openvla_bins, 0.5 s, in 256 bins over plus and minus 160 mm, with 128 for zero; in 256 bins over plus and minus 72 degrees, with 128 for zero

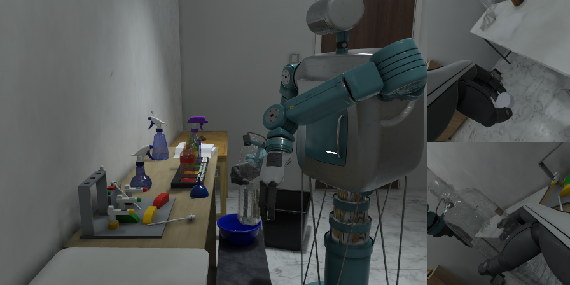R 120 104 1120, 39 17 -91, -92 6 -38, 66, tips 15 6 126, 20 97 127, 4 76 126. L 127 159 862, 2 98 21, 24 -21 95, 22, tips 15 -28 124, 24 -67 125, 6 -64 125. Base. Camera 1225, -2 -98 -21

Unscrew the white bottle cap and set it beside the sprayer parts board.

137 96 157 126 119 127 126 128 128 128 128 127 128 128 128 128 128 143 118 128 129 128 19 127 133 130 129 126 129 128 126 129 128 128 128
